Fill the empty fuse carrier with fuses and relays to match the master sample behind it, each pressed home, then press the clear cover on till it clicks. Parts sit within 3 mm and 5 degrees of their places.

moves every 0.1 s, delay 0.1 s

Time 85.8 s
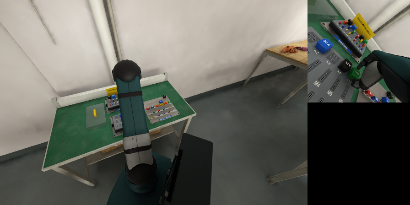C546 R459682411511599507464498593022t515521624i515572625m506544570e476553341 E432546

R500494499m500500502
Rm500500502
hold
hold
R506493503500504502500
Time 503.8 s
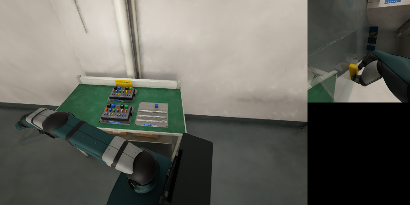C546 R294661363470567568409501460004t516533624i517558626m507545563e412590313 E432546

B501500582
B501500583
R500499500500500500500 B501499583
B501499583
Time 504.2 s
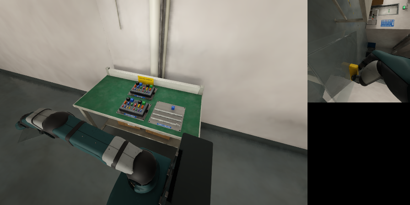C546 R294661363470567568409501459004t516533624i517558626m507545563e412590313 E432546

Rt502515495 B501499582
B501499582
B501499580
B501499578
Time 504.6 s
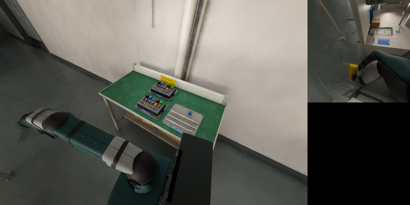C546 R294661363470567568409501459004t517533624i517558626m507545563e412590313 E432546

B502499574
B502499571
B501499568
R501499499 B501499564
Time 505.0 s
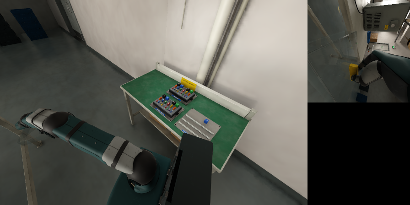C546 R294662363470567568409501459004t517533624i517558626m507545563e412590313 E432546

B501499559
B501499554
R500500500 B501499549
B501499543
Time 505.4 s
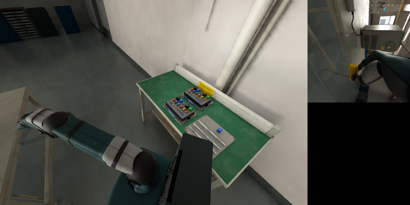C546 R294661363470567568409501459004t517533624i517558626m507545563e412590313 E432546

R501499501 B500499537
B500499531
B501499524
R500500501 B501499517
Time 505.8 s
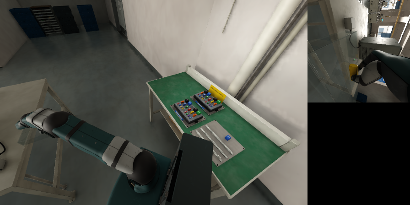C546 R294661364470567568409501460004t517533624i517558626m507545563e411589313 E432546

B501499512
hold
B503499499
B507499493
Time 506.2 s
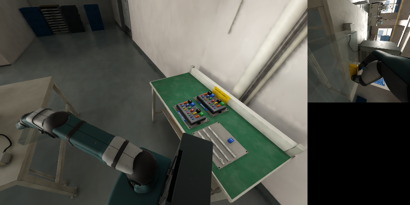C546 R294661364470567568409501460004t517533624i517558626m507545563e411590313 E432546

R500500501 B512498490
B517498488
B522499487
B527499486
